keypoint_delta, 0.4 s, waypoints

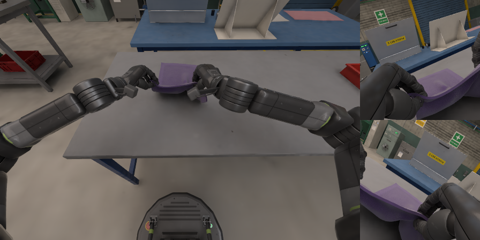R 59 329 404, -25 85 46, -15 -50 85, 0, tips 14 44 123, 17 59 125, 3 55 124, -13 52 122, -27 54 109. L -98 330 403, 48 79 39, -14 51 -85, 0, tips 12 -51 120, 20 -56 126, 3 -58 125, -12 -51 122, -28 -53 109. Base. Head 0 46. Camera 464, 0 81 58, 100 0 0

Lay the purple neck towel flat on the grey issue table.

R488548462523507495523509496t506529484i503481492m501493496r500500500l500500500 L502549464497505490497507491t507479486i499519492m502510495r500500500l500500500
